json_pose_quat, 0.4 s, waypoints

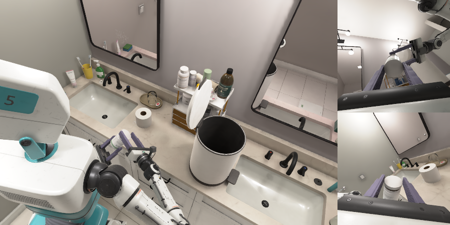R 381 -162 206, 72 70 -4, 51 -56 -66, 65. L 360 -103 138, 26 -62 74, -72 -64 -28, 63. Camera -239 -463 1104, 67 10 -73, 19 -98 4
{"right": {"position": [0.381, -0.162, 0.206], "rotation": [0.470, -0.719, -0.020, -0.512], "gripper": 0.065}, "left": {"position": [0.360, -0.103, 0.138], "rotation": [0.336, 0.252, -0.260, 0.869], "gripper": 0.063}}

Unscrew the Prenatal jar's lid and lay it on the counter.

{"right": {"gripper": 0.049}, "left": {"position": [0.359, -0.099, 0.135], "rotation": [0.334, 0.251, -0.260, 0.870], "gripper": 0.050}}
